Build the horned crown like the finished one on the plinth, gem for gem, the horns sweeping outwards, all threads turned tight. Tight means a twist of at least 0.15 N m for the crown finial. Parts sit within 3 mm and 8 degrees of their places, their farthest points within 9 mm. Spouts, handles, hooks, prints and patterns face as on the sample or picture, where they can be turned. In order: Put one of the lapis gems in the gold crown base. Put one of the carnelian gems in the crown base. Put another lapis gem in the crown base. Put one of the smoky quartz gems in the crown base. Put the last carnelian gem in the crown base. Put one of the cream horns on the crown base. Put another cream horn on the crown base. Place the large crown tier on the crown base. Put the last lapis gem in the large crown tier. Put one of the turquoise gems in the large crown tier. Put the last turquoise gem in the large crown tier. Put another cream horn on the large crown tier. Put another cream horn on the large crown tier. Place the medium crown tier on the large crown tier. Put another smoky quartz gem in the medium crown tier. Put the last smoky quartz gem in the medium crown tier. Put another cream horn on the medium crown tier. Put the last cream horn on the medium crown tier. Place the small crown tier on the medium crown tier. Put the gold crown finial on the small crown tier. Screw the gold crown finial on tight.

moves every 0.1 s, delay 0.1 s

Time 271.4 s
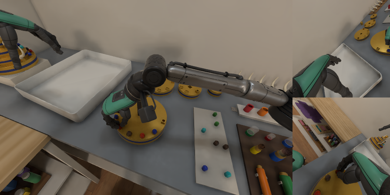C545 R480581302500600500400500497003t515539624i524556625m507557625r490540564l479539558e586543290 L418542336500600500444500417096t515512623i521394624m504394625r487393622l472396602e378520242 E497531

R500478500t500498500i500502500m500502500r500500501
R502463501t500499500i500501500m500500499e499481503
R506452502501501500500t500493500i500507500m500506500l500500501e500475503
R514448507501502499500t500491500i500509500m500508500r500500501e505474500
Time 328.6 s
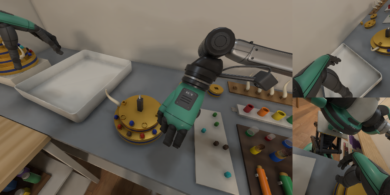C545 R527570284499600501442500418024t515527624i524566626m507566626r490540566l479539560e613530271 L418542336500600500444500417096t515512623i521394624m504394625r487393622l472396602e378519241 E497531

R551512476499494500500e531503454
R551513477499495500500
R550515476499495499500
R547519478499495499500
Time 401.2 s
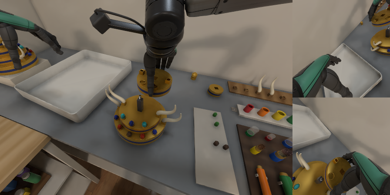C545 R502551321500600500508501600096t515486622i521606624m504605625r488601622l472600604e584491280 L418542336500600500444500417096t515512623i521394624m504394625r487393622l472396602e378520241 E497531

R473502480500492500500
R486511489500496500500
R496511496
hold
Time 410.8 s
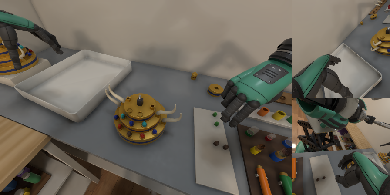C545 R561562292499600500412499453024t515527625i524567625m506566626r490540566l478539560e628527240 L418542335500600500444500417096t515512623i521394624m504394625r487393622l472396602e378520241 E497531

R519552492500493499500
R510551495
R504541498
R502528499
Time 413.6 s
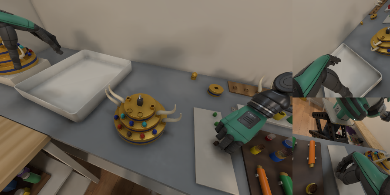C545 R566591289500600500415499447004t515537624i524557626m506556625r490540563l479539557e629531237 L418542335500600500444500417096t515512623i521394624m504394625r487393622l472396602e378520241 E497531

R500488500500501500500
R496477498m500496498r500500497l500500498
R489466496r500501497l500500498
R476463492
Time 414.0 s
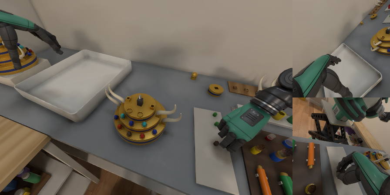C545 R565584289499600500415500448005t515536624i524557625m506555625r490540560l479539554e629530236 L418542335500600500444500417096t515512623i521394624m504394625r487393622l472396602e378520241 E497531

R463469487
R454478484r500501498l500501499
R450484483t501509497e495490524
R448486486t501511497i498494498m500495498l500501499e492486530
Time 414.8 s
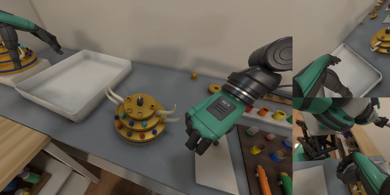C545 R532568280500600500415500447005t515537624i524557625m506555626r490542557l478541552e622522255 L418542335500600500444500417096t515512623i521394624m504394625r487393622l472396602e378520242 E497531

R453485525e464480545
R456486532
R459488537
R461491539
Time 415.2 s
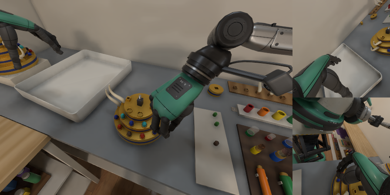C546 R510561290500600499415500447005t515537624i524557626m506555626r490543556l478542551e604514277 L418542335500600500444500417096t515512623i521394624m504394625r487393622l472396602e378519241 E497531

R464498537e461495528
R472505529
R484512518
R494514508
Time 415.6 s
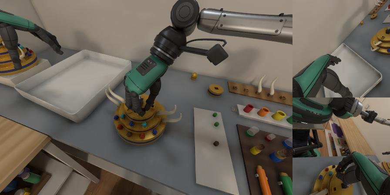C545 R497561303500600499415499447005t515537624i524557626m506555626r490543556l478542551e592514286 L418543336500600500444500417096t515512623i521394624m504394625r487393622l472396602e378520241 E497531

R499508502t501507498i499494498m500496498
hold
R501500500
hold
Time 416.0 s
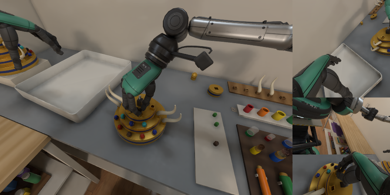C545 R496564304499600499415499447005t516536624i524557626m507555625r490543556l478542551e591515286 L418542336500600500444500417096t515512623i521394624m504394625r487393622l472396602e378520241 E497531

hold
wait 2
R500503501
R501506501
R501508501
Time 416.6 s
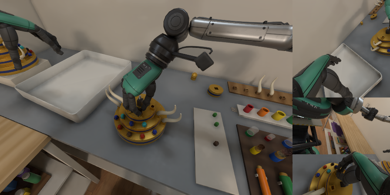C545 R497565305499600500415499447005t516536624i524557626m507555625r490543556l478542551e591515287 L418542336500600500444500417096t515512623i521394624m504394625r487393622l472396602e378520242 E497531

R501506500
R500505500
R500505499t500506498i499496499m499497499
R500503500t500502500i500499500m500499500
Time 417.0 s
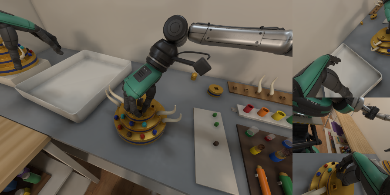C545 R497567305499600500415499447005t516536624i524557626m507555625r490543556l478542551e592517287 L418542336500600500444500417096t515512623i521394624m504394625r487393622l472396602e378520242 E497531

Rt500499500i500501500m500501500
R501501500t500499500i500501500m501502500
Rt500498500i500502500m500502500
R501500499t500497500i500502500m500503500
Rt500495500i500505499m500507500r500499501l500499501
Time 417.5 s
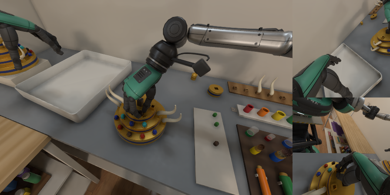C545 R497568305499600500415499447009t515534625i524559626m507557625r490543556l478542551e592517287 L418543336500600500444500417096t515512623i521394624m504394625r487393622l472396602e378520241 E497531

Rt500497500i499504499m500508500r500499502
Rr500498506l501498505
Rm500502500r500499504l501499504
R500497500t500501500i500499500m500498500r500497504
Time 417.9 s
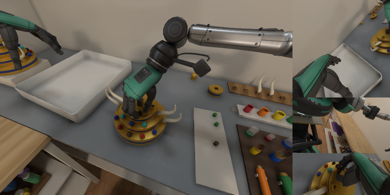C545 R497568305499600500415499447018t515531625i523563625m507565625r490541560l478540554e592517287 L418542336500600500444500417096t515512623i521394624m504394625r487393622l472396602e378520241 E497531

R500492499r500498503l501499503
R501489498t500505500i500496500m500496500r500500505l500499504
R501492499i500496500m500496500
R500496500i500496500m500495500l500500502
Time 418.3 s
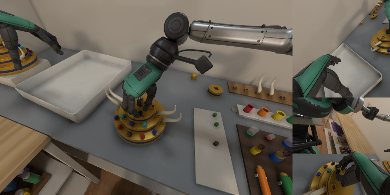C545 R497565305499600500415499447015t515532625i524562625m507562625r490539564l479539558e592516286 L418542336500600500444500417096t515512623i521394624m504394625r487393622l472396602e378520241 E497531

Rt500504499i500499500m500498500
Rt500501500i500499500m500499500
Rt500503499i500499500m500499500
R500500499t500506498i500497499m500497499r500500498l500501498
Rt500499500i500499500m500499500r500499500l501500500e501497499
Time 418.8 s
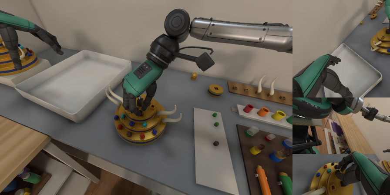C545 R497565305499600500415499447005t515538624i524558625m507558625r490540566l478539559e592516286 L418542336500600500444500417096t515512623i521394624m504394625r487393622l472396602e378520241 E497531

Rt500502500i500499500m500499500r500500499
R500500500t500505499i499498500m499498499r500501498l500500499
Rt500499501i500499501m500499501r500500501l500500501
R500501500t500499500i500499500m500499500r500500501l500500501
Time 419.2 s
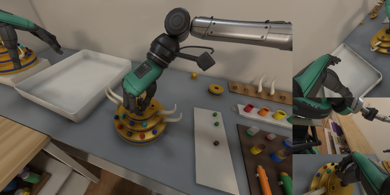C546 R497564304499600500415499447000t515542623i523556625m506556624r490541564l479539558e592515286 L418542335500600500444500417096t515512623i521394624m504394625r487393622l472396602e378519241 E497531

R500503500t500503499i500498499m500498499r500500499l500500499
R501505500t500503499m500498499r500500497l501500497
R501508500t500501500i500501500m500499500
R502510499i500501500l500500499
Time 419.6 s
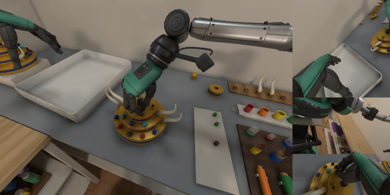C545 R497565305499600500415499447000t515541623i523554625m506556625r490540563l479539557e592516286 L418542335500600500444500417096t515512623i521394624m504394625r487393622l472396602e378519241 E497531

R502506499i500499500m500499499r500500501l500500501
R501498499t501500500i500499500m500500499
R500486500t501500500i500501500m500500499l500500501
R502474500500501500500t500501500i500499500m500499500l500500501e500488497
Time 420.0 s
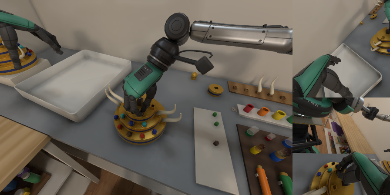C546 R497565304499600500415499447002t515539624i523555625m506557625r490540564l479539558e592515286 L418542335500600500444500417096t515512623i521394624m504394625r487393622l472396602e378520241 E497531

R514467498500504500500t500497500i500503500m500502500r500500501e512486489
R529466494500507500500t500490500i500509500m500508500l500500501e527488479
R543473491500510500500t500489500i500510500m500509500r500500501e537495471
R551482489500512500500t500491501r500500501e542502463
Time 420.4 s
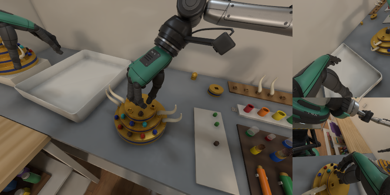C545 R505553303499600500412499453011t516534624i523560625m506561625r490540565l478539559e601511279 L418542335500600500444500417096t515512623i521394624m504394625r487393622l472396602e378520241 E497531

R554491489500513500500i500504501m500503501e544508458
R555499488499513500500e541512454
R554507489499513499500m500501500
R552514489500512499500
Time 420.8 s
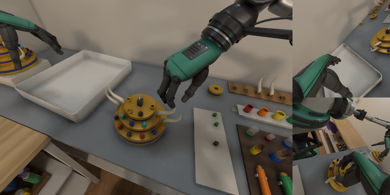C545 R523550300499600500405499468023t515528625i523566626m506566625r490540566l478539559e615514266 L418542336500600500444500417096t515512623i521394624m504394625r487393622l472396602e378520242 E497531

R545518490500510499500l501500501
R538520492499509499500
R532522493499508499500
R531525493500507500500
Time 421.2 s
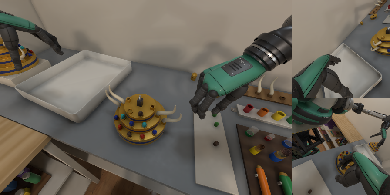C545 R544558296499600500401499484024t515528625i523566626m506566625r490540566l479539560e627524244 L418543336500600500444500417096t515512623i521394624m504394625r487393622l472396602e378520242 E497531

R532531493500507500500
R532538493500507500500
R525544494500506499500
R517544496500504499500
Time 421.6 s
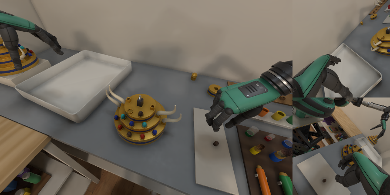C545 R556572293499600500400499494024t515528625i523566626m506566625r490540566l479539560e630530230 L418543336500600500444500417096t515512623i521394624m504394625r487393622l472396602e378520242 E497531

R508536498
R503525499e499504497
R500513499e500503499
R500504500e500502499
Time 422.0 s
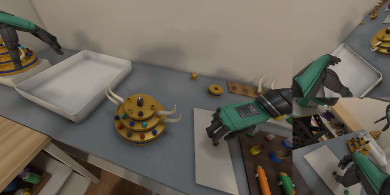C545 R560584293499600500400499496024t515528625i523566626m506566625r490540566l479539560e630531228 L418542336500600500444500417096t515512623i521394624m504394625r487393622l472396602e378520241 E497531

Re500501500
hold
hold
hold
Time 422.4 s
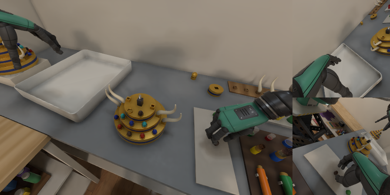C546 R560585292499600500400499496024t515528625i523566626m506566625r490540566l479539560e630532228 L418542335500600500444500417096t515512623i521394624m504394625r487393622l472396602e378519241 E497531

hold
R500505499
R500511499t500504499i500496499m500498500
R500514500499501500500t500506499i500494499m500495500
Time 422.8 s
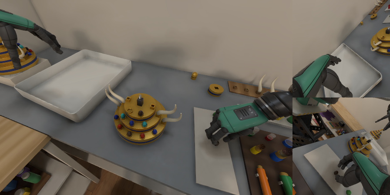C546 R560587292499600500400500496023t515528625i523566626m506566625r490540566l479539560e630532228 L418542335500600500444500417096t515512623i521394624m504394625r487393622l472396602e378519241 E497531

R500512500t500506500i500494500
R500507500500500500500m500495500
Rt500503500i500496500m500495500
Rt500504500i500495500m500495500
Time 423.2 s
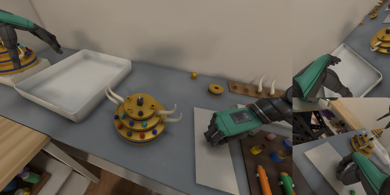C546 R560590292499600500400499497011t516534625i523560625m506560625r490540566l479539560e630532228 L418542335500600500444500417096t515512623i521394624m504394625r487393622l472396602e378519241 E497531

Rt499505500i500495500m500495500
Rt499500500m500495500
Rt500503499i500498499m500499499
Rt501508497i499497498m500498498r500500498l500500498
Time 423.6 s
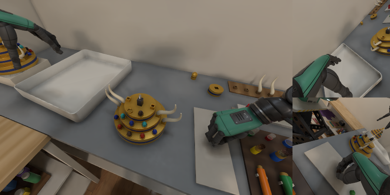C546 R560590292499600500400499497007t515534625i524556626m506556626r490540566l479539560e630532228 L418542335500600500444500417096t515512623i521394624m504394625r487393622l472396602e378519241 E497531

Rt502514495i499496498m500497497r500500497l500500497
Rm499495498l501500497
R500495500i499494498r500500497l501500497
R499486500t501510497r500500497
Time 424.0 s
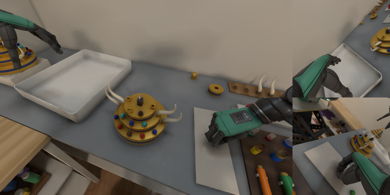C546 R560590292500600500400500497005t515537624i524557625m506557625r490540563l479539557e630532228 L418542335500600500444500417096t515512623i521394624m504394625r487393622l472396602e378519241 E497531

R494474498l500500498
R485463495r500500497l500500498
R471463490
R457471486r500501497l500501498
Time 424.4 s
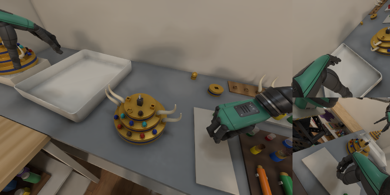C546 R554577290500600500400500497005t515537624i524557625m506556625r491540559l479539554e630531229 L418542335500600500444500417096t515512623i521394624m504394625r487393622l472396602e378519241 E497531

R448479483
R445483483
R444485488r499501499l500501499e490482545
R443485495e481476554
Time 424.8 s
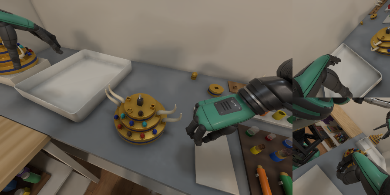C545 R532570284500600500400500497005t515537624i524557625m506556625r490541557l479540552e627526244 L418542335500600500444500417096t515512623i521394624m504394625r487393622l472396602e378519241 E497531

R443484504e474473558
R444485514r500501499l500501499e467474558
R450486522e464476551
R459487526
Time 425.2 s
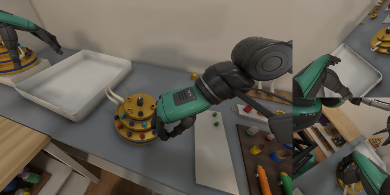C545 R513565287501600499400501496005t515537624i524557625m506556625r490542557l478541551e618518262 L418542335500600500444500417096t515512623i521394624m504394625r487393622l472396602e378520241 E497531

R467489527
R470490529
R468494532
R465497535e464495527
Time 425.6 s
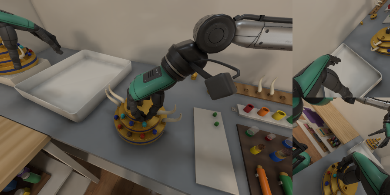C545 R497560299500600499400500496004t515537624i524557625m506556625r490542556l478542551e601512279 L418542335500600500444500417096t515512623i521394624m504394625r487393622l472396602e378519242 E497531

R470504531e468498522
R481512520e479502514
R492514508
hold
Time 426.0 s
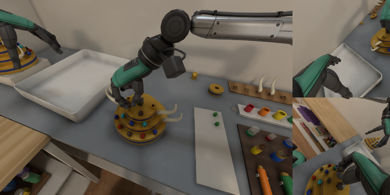C546 R488563307500600499400500496004t515537624i524557625m506556625r490542556l478542551e592511285 L418542335500600500444500417096t515512623i521394624m504394625r487393622l472396602e378519241 E497531

R501502500
hold
hold
hold
hold
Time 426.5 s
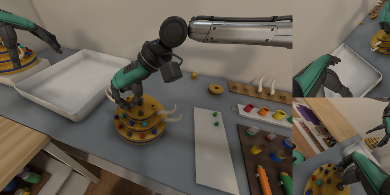C546 R488564308500600499400500497004t515537624i524557625m506556625r490542556l478542551e592512285 L418542335500600500444500417096t515512623i521394624m504394625r487393622l472396602e378519241 E497531

hold
R500503499i498493498r500501499
R501506499
R501507499
R501506500
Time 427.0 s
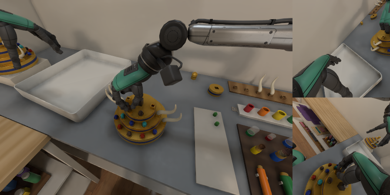C546 R488566308500600499400500497005t515537624i524557626m506556625r490543556l478542551e592512285 L418542335500600500444500417096t515512623i521394624m504394625r487393622l472396602e378519241 E497531

R500505500
R500505500t500507498i499495498m500496498
Rt500503499i500498499m500499499
R500502500t500499500i500501500m500501500
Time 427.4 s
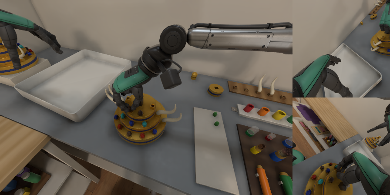C545 R488567308499600500400499497005t515537624i524556625m505556625r490543556l478542551e592513286 L418542335500600500444500417096t515512623i521394624m504394625r487393622l472396602e378519242 E497531

R500501500t500499500i500502500m500502500
Rt500498500i500502500m500503501
Rt500498500i500503500m500503500
Rt500496499i500504500m500505500
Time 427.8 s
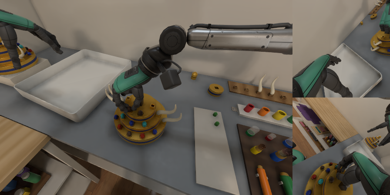C546 R488567308500600499400500497010t515534624i524559625m505558625r490543556l478542551e592513286 L418542335500600500444500417096t515512623i521394624m504394625r487393622l472396602e378519241 E497531

Rt500498500
Ri500503500r500499502l500499501
Rt500499501i500501500r500499504l500499504
R500496500r500498507l500499503
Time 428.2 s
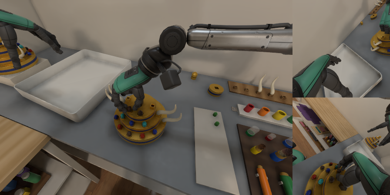C546 R488567308500600499400500497016t515532624i524563625m506563625r490542557l478541552e592513286 L418542335500600500444500417096t515512623i521394624m504394625r487393622l472396602e378519241 E497531

R500491500i500499500m501500501l501499505
R499490500t500505500i500495500m501496501r500499507l501498506
R499493500i500495500r500500504l501499505
R500497500t500503499i500499499m500499499
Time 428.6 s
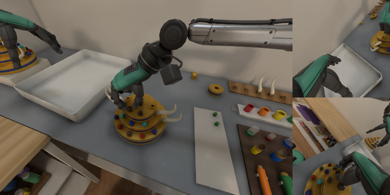C546 R488564308500600499400500497010t515534625i524559626m506560626r490540565l479539559e592513286 L418542335500600500444500417096t515512623i521394624m504394625r487393622l472396602e378519241 E497531

Rt500507498i499497499m500497498r500500499l500500499
Rt500501500i500499500m500498500r500500501l500500501
R500499499l500500501
R500500499t500499500i500501500m500501500r500500501l500500501
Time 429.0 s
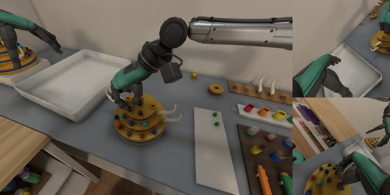C546 R488564308500600499400500497005t515538624i523557625m506558625r490540566l479539559e592513285 L418542335500600500444500417096t515512623i521394624m504394625r487393622l472396602e378519241 E497531

Rt501506498i500497499m500498499r500500498l500500498
Rt500501500i500499500m500499500r500500499l500500499
Rt500503500i500498500m500497500
Rt500506498i499497499m500496499r500500497l500501498
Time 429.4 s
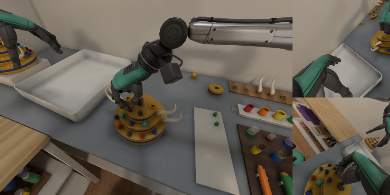C546 R488564308500600499400500497002t515539624i524556625m506556625r490540565l478539559e592513285 L418542335500600500444500417096t515512623i521394624m504394625r487393622l472396602e378519241 E497531

R500500500t501509497i499496499m499495498l501501497
R500502500t500504498i500498499m500498499
R500505500t500501500r500500497l501501498
R501509499l500500498
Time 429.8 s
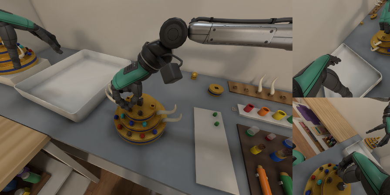C546 R488564308499600500400499497000t516543622i523554624m506554624r490540562l479540556e592513286 L418542335500600500444500417096t515512623i521394624m504394625r487393622l472396602e378519241 E497531

R501511499l500500498
R501506500t500498501i500502501m500501501r500500501l501500500
R501500500t500492501i500505501m500505501r500500503l500500502e500496499
R501489500t499488502i500508501m500508501r500500504l500500503
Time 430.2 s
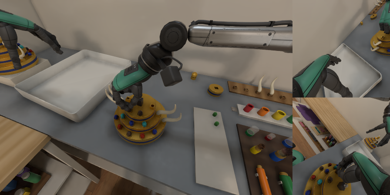C545 R488565308499600500400499497000t516543623i524556625m506555624r491540562l479540555e592513286 L418542335500600500444500417096t515512623i521394624m504394625r487393622l472396602e378520242 E497531

R504476501t499491502i500503501m500505501r500500504l499500503
R517469505501502499500t500490501i500506501m500507501
R533472510501503498500i500506500m500506500
R546481515502504497500m500505500l501499502e526497481
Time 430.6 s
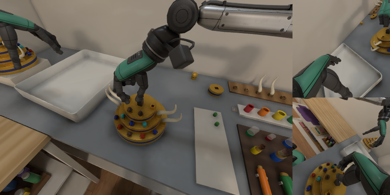C545 R495555310501600501400501499019t515530624i524564626m506564625r491540565l478540558e597510282 L418542335500600500444500417096t515512623i521394624m504394625r487393622l472396602e378520242 E497531

R552490518502504496500e527501478
R554495518502504495500l500499501e526502478
R554497518502504495500e525505478
R554496518502504495500e522505479
